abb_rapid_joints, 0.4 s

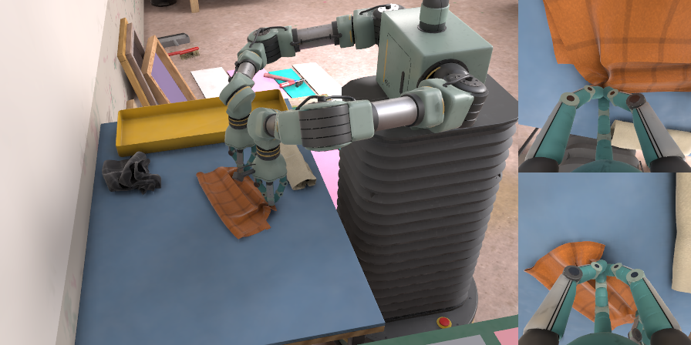R joints 81 19 -89 90 -133 107 81, 515 -52 29, 0 0 -100, -71 70 0, 0, tips 0 -4 146, -2 7 145, -9 -2 146. L joints 104 23 -123 106 -104 71 19, 464 103 29, 0 0 -100, 76 -65 0, 0, tips 0 5 147, 7 -6 146, -8 -6 148. Torso joints 311. Base. Camera 619 1151 961, -10 -78 -62, -98 16 -5
T_ROB_R: MoveAbsJ [80.9,18.6,-88.6,89.7,-133.1,107.4,81.3], vmax, fine, tool0;
T_ROB_R: g_MoveTo 0.0;
T_ROB_R: Set_thumb [0.0,-4.0,146.2];
T_ROB_R: Set_index [-1.9,6.9,144.7];
T_ROB_R: Set_middle [-9.2,-2.0,145.6];
T_ROB_L: MoveAbsJ [103.8,22.8,-122.9,106.4,-104.2,70.9,18.6], vmax, fine, tool0;
T_ROB_L: g_MoveTo 0.0;
T_ROB_L: Set_thumb [0.0,4.9,147.2];
T_ROB_L: Set_index [7.0,-5.7,146.3];
T_ROB_L: Set_middle [-8.0,-6.2,147.6];
Set_torso [311.4];
Set_base [0.0,0.0,0.0];

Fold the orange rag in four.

T_ROB_R: MoveAbsJ [83.5,17.7,-88.2,87.5,-131.4,108.9,79.1], vmax, fine, tool0;
T_ROB_R: g_MoveTo 12.1;
T_ROB_R: Set_thumb [0.0,10.3,137.2];
T_ROB_R: Set_index [-15.4,-8.9,132.6];
T_ROB_R: Set_middle [11.7,-7.4,133.1];
T_ROB_L: MoveAbsJ [106.1,23.3,-122.0,105.1,-101.4,73.0,14.7], vmax, fine, tool0;
T_ROB_L: g_MoveTo 10.5;
T_ROB_L: Set_thumb [0.0,-12.3,136.7];
T_ROB_L: Set_index [-11.0,6.0,133.0];
T_ROB_L: Set_middle [13.8,7.8,132.0];
Set_base [0.1,0.0,0.0];
